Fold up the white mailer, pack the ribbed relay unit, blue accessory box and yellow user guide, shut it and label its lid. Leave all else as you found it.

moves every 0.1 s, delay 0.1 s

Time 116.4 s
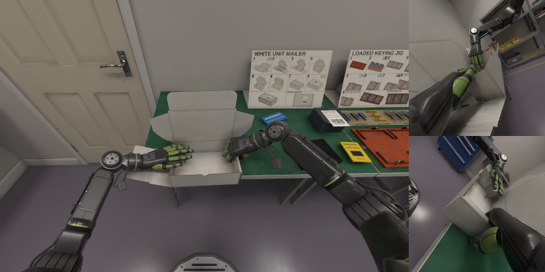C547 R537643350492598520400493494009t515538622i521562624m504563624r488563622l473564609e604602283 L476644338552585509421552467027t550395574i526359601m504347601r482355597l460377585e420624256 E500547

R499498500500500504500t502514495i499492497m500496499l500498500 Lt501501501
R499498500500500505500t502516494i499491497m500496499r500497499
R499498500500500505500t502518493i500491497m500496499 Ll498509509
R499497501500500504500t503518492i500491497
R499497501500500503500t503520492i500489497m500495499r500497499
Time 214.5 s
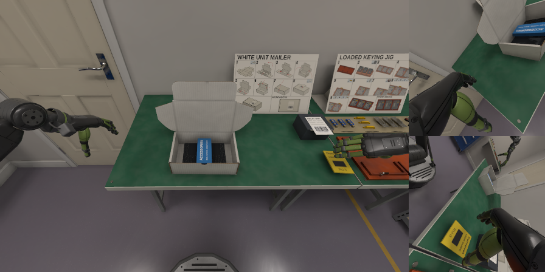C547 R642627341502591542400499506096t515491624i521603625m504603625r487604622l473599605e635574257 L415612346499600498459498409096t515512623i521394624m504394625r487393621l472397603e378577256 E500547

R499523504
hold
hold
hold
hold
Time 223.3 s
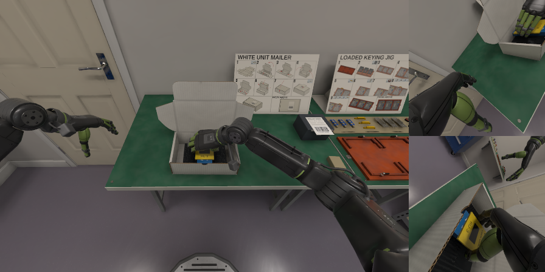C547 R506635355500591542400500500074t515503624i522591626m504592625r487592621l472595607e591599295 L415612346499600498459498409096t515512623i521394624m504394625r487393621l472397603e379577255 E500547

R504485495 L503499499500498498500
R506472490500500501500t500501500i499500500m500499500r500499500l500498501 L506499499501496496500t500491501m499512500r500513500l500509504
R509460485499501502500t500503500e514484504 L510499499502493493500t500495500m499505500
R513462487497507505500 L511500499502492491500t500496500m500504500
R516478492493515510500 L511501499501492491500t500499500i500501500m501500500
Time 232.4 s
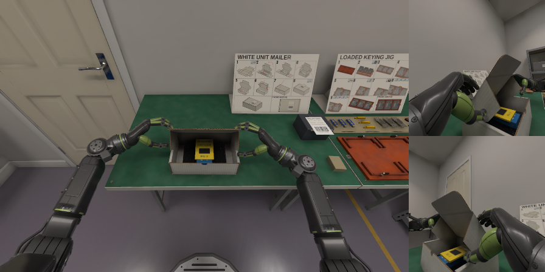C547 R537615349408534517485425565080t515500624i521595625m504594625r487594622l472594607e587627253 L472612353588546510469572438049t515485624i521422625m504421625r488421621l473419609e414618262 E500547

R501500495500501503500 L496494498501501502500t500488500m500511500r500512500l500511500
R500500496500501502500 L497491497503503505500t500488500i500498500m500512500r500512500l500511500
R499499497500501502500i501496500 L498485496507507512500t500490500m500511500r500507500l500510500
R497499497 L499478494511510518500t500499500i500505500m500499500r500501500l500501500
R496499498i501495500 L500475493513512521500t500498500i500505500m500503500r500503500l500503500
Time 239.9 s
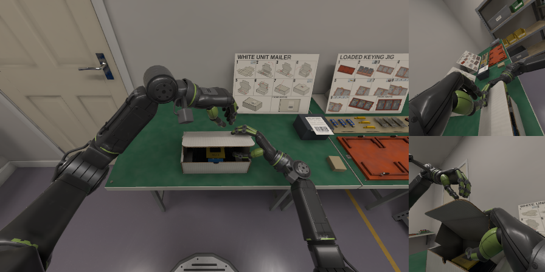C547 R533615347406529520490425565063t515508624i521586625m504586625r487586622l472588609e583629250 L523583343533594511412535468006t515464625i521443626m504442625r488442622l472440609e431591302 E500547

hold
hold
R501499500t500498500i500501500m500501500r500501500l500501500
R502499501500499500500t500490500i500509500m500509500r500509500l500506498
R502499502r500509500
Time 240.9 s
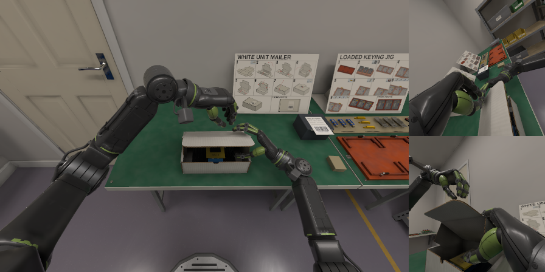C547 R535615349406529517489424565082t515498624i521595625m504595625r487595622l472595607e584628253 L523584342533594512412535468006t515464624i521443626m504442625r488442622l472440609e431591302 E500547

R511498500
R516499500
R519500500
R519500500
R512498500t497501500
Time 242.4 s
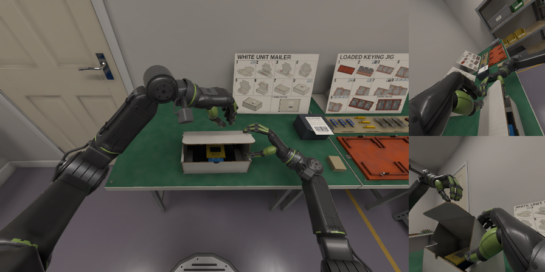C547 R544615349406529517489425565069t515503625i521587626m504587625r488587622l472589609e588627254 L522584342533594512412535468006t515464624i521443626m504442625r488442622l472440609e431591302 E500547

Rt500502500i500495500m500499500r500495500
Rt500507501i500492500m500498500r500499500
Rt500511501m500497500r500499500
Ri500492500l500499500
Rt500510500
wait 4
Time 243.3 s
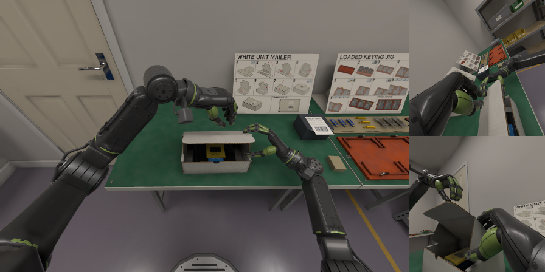C547 R544615349406529517489424565067t515504625i521585625m504586625r487585622l473583609e588627254 L522584342533594512412535468006t515464624i521443626m504442625r488442622l472440609e431591302 E500547

hold
L506506493501500499500
L513514487
L516518485500500499500
L514518485501499498500
L507521485502495496500
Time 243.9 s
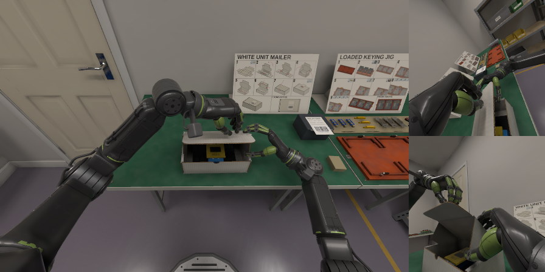C547 R544615349406529517489424565067t515503625i521585625m504586625r487585622l473583609e588627253 L529591337535593513413537468006t515464624i521443626m504442625r488442622l472440609e433597299 E500547

L501523484502491494500
L498525484502490494500e495533471
Ri500495500 L499527485503490494500
L501528486503490494500t503505501
Rt505513501i500497500 L502529487503490494500t503507502
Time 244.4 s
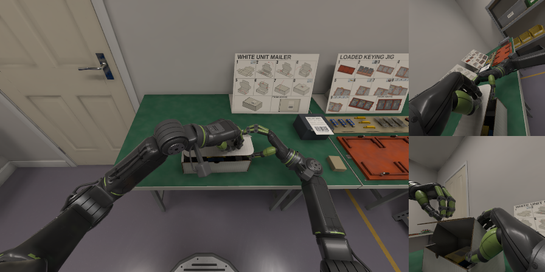C547 R544615349406529517489424564068t512501624i521583626m504585625r487584622l473583609e587627253 L530603331542587525425549455000t514458622i521443626m504442625r488442622l472440609e431613284 E500547

L504530493504489494500t503509503
Rt506513501 L507532499504488494500
Rt501510500m500498500r500501500l500504500 L508528509505488493500t499501500
Rt499496499i500506500m500502500r500503500 L508522515505489494500
Rt498494499l501502500 L504513512503493497500t497499500
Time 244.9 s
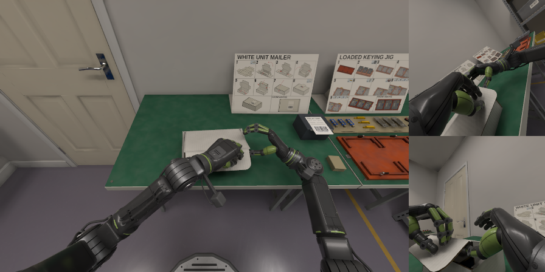C547 R544615349406529517489424564056t516512625i521581626m504584625r487585622l472586609e588627254 L534617333545579541442561446007t517465625i521443626m504442625r488442621l472440609e438626266 E500547

Rt498494499l500502500 Lt497500500
hold
L499499499500500500500t497500500
Lt497500500
Rt501500500 L499499500t497501500
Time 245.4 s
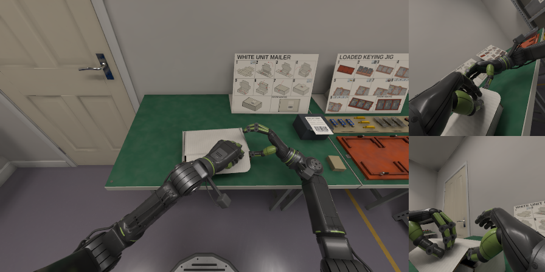C547 R544615349406529517489424564065t514506624i521586626m504586625r487586622l473589609e588627254 L534618334545579542444562445006t516463624i521443626m504442625r488442621l472440609e439627264 E500547

Lt497501500
Rt501501501 Lt497501500
hold
Rt501502500 L498500501t497502500
L498500502
Rt502502500 L498500502
hold
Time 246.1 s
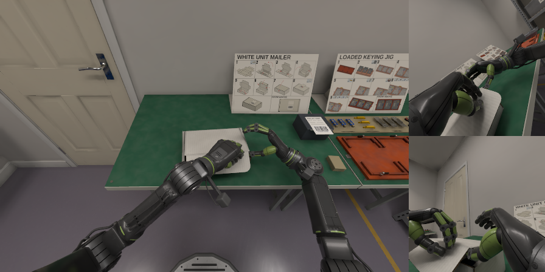C547 R544615349406529517489424564064t514507624i521586626m504586625r487586622l473589609e588627254 L534618334545579542443562445006t515463624i521443626m504442625r488442621l472440609e439627265 E500547

hold
L498490498
Rt502495500i500506500m500506500r500507500l500506498 L498479497500500501500t496503501
R499497500t501492500i500507500m500507500 L499473499499502502500
R499496501499499500500l500505498 L498471502498506503500t499502501e494481535
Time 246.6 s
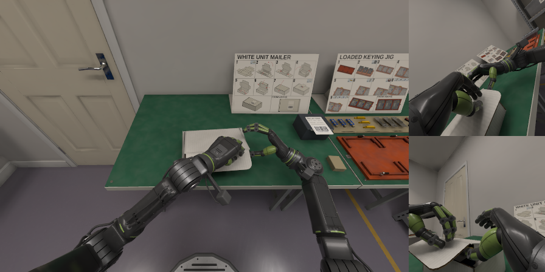C547 R544615349406529517489424565072t516504625i521591626m504591625r487592622l473593608e588627254 L534611334544580541442560445008t512465625i521443626m504442625r488442621l472440609e440625269 E500547

R499495502498498499500t499497500 L496469508496510506500t501501500e487468549
R499494503498498499500 L494467514494513509500t502499500
R500493503498498499500 L493466517494514510500t503498500
R500493502497497499500 L493466516494514510500
R500492502497497499500 L494465515493515510500
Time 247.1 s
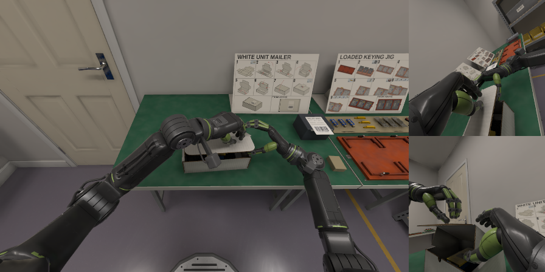C547 R545612351406531512485428567077t515500625i521593626m504593625r487593622l473593608e591625257 L531595341538590523422545456007t515464625i521443626m504442625r488442621l472440609e435604294 E500547

R499492502498497500500 L495466513494514509500
L496478507496509505500
R500498500
hold
R499498499500500499500
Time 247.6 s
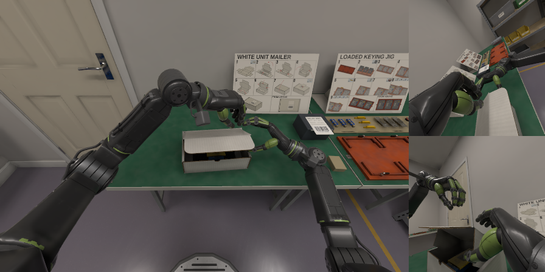C547 R545611352405531508483429568077t515500625i521593626m504593625r487593622l473593608e591623259 L529586344532594512413535465006t515464625i521443626m504442625r488442621l472440609e436592303 E500547

hold
hold
L503509478500499500500
L506519457501497499500
L506523447501497498500
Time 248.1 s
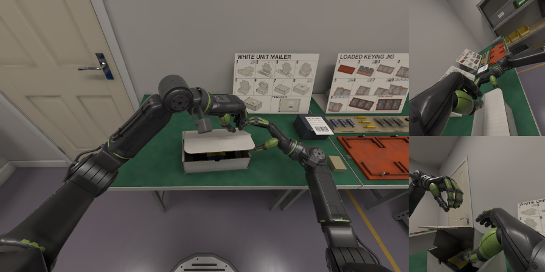C547 R545611352405531508482429568077t515500625i521593626m504593625r487593622l473593608e592623259 L531591332533593514415536463006t515464625i521443626m504442625r488442621l472440609e435596300 E500547

L505523449501497499500
L505524458500498499500
L504525469500499499500
L501525483
L499521496
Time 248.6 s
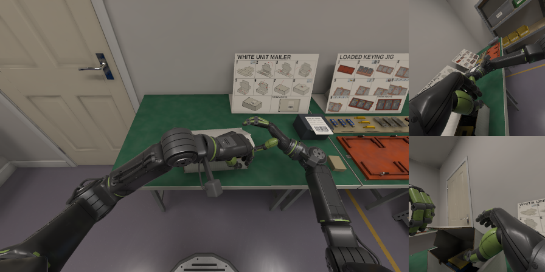C547 R545610352405531508482429568077t515500625i521593626m504593625r487593622l473593608e592623260 L534603317534593516416538460006t515464625i521443626m504442625r488442621l472440609e433609289 E500547

L498509505
L498497510
L499489511
L499487510
L498486509
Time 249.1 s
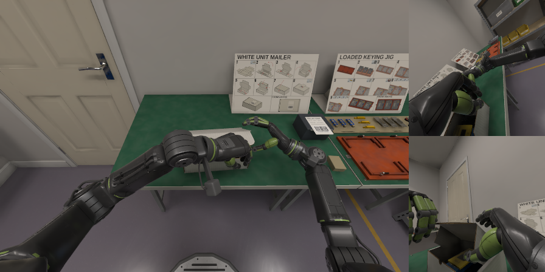C547 R545610352405531508482429568077t515500625i521593626m504593625r487593622l473593608e592623260 L534603321534593516416538461006t515464625i521443626m504442625r488442621l474441609e433607291 E500547

L498488508
L499492505l497499500
L499497501
hold
hold
R499502503 Ll497499500
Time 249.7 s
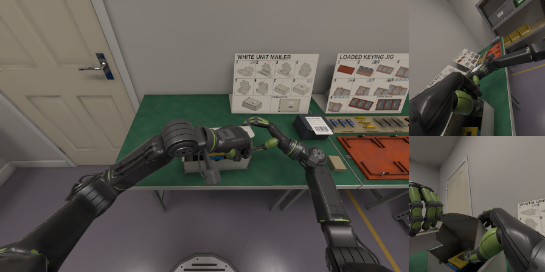C547 R545610352405531508482429568077t515500625i521593626m504593625r487593622l473593608e592623260 L533600323534593516416538461006t515464625i521443626m504442625r488442621l473440609e434605293 E500547

R498506507
R498507509
R498507509499500500500 Ll497500501
R498507508
R498506507
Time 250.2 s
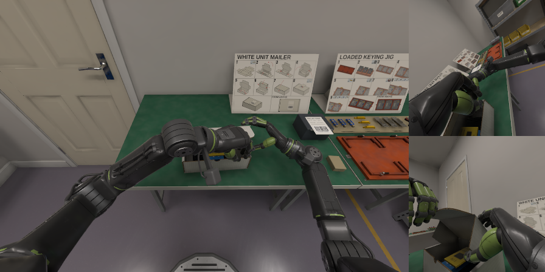C547 R544614356405531508483430569077t515500625i521593626m504593625r487593622l473593608e589623264 L533600323534593516416538461006t515464625i521443626m504442625r488442621l473440609e434605293 E500547

R499503504500501500500 Ll497500500
R499501501
hold
Rt500504500i500496500m500495500r500496500l500495501 Ll497500500
Ll497500500
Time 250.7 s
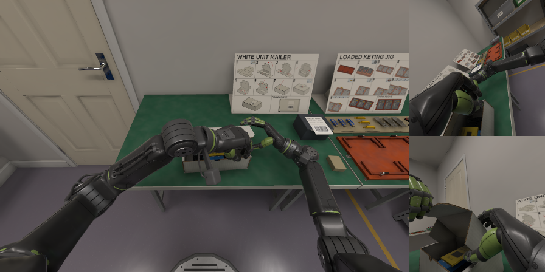C547 R544616358405531509483430569077t515500625i521593626m504593625r487593622l473593608e589623265 L533600323534593516416538461006t515464625i521443626m504442625r488442621l472440609e434605293 E500547

Rt500504500i500496500m500495500r500496500
Rt500504500i500501500m500497500r500496500
Rt500502500i500499500m500499500r500495500l499501499
Rt500508500i500496500m500498499
Rt500514500i500492500m500496499r500498500 Ll497500500
Rt500516499i500491500m500495499
Rt500517499i500490500m500493500r500498500l499501498
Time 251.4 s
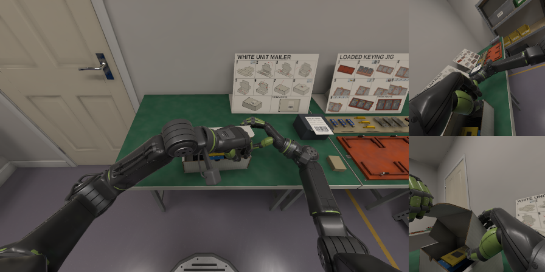C547 R544616358405531509483430569066t515507625i521589625m504588625r487587622l474583611e589623265 L533600323534593516416538461006t515464625i521443626m504442625r488442621l472441609e434605293 E500547

Ri500489500m500492500
Rt500515499 Ll497500500
Rt500514499i500490500 Ll497501500
Rt500513499i500491500m500493499
Rm500494499
Rt499512499i500492500 L499497499
Rt499511500i500493500 L499487497l496500500
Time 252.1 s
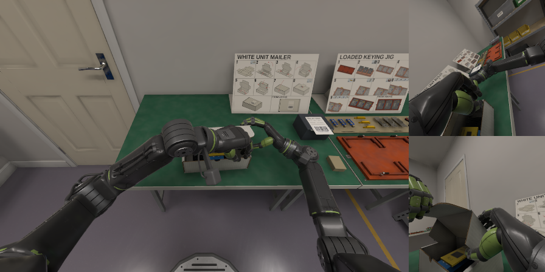C547 R544616358405531509484430569066t516507624i521589625m504588625r487587622l473584609e588623265 L533600323534593516416538461006t515464625i521443626m504442625r488442621l471442609e434605293 E500547

Rt499510500m500495500 L499476498
Rt499509500i500494500 L498470511l500499500
L495472528l503499500
Rt499510500 L492485543
L491498547500501499500l502500500
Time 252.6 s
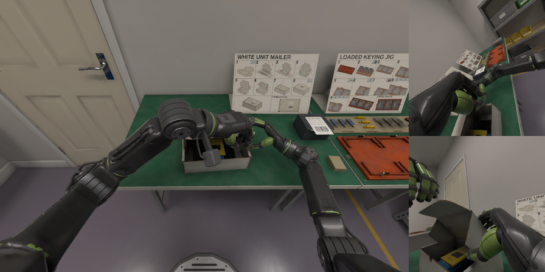C547 R544616358405531509484430569066t515507624i521589625m504588625r487587622l473584609e589623265 L532588331534593516416537461006t515464625i521443626m504442625r488442621l470441609e435596300 E500547

L493503530l502500500
L497501510
hold
hold
hold
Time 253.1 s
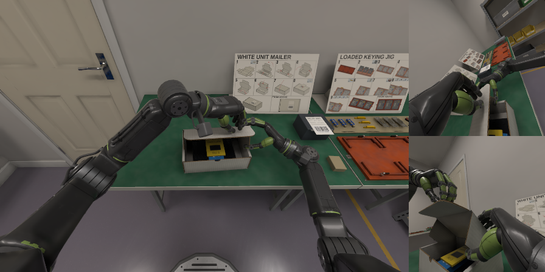C547 R544616358405531509484430569066t515507624i521588625m504588625r487587622l473584609e589623265 L530589342535593515416538461006t515464625i521443626m504442625r488442621l473440609e435595301 E500547

hold
L499510493501496498500
L499521488503492496500
L499525486503491495500
Rt501513500 L500525486503491494500t501502500
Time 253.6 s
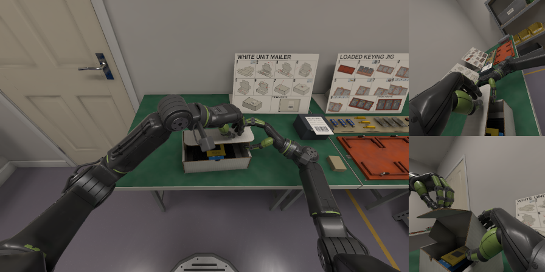C547 R544616357405531509484430569067t514505624i521587625m504587625r487586622l473584609e589623265 L530595339538590522422543455004t514461624i521443626m504442625r488442621l473440609e433603295 E500547

L501527487503491495500
Rt502515500 L502528489504491495500t501505501
L505528494504489494500
Rt505517499 L507530499504488493500
Rt506518499i500495500 L507529507505487494500t499500500
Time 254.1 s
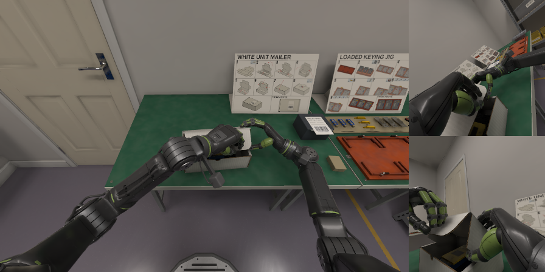C547 R544616358405531509484430569066t512505624i521587625m504587625r487587622l473584609e588623265 L533608335542583536437556446007t515465625i521443626m504442625r488442621l473440609e435619278 E500547

Rt506518499 L506524513505488495500t500499500r500501501
Rt503514500m500495499 L504515510503493496500
Rt502511500i500494500m501496499 Ll497499501
Rt501508500i500495500 L498501502500499500500r500499500l497498501
Rt501507500i500496500r501499500 Ll496498501
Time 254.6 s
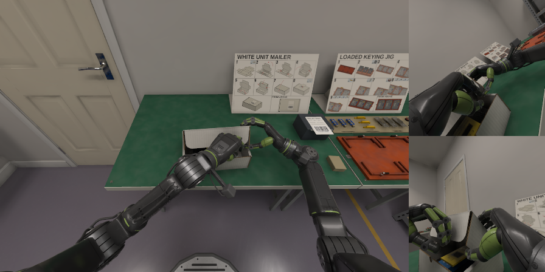C547 R544616358405531509484430569066t516507624i520588625m504588625r487587622l473584609e588623265 L535615339542579545446562442007t515464625i521443626m504442625r488443622l475441609e440624270 E500547

Rm500496500 Ll496498500
R499499498500499499500t500505500i500497500m500497500r500499500 Ll495498500
R500499498500498498500t500502500i500499500m500499500 L499501500l495497500
R501499498500497497500t500499500i500501500m500501500r500501500l500501500
R502499498500497497500t500497500i500503500m500503500r500503500l500503500 L498502500l495498501
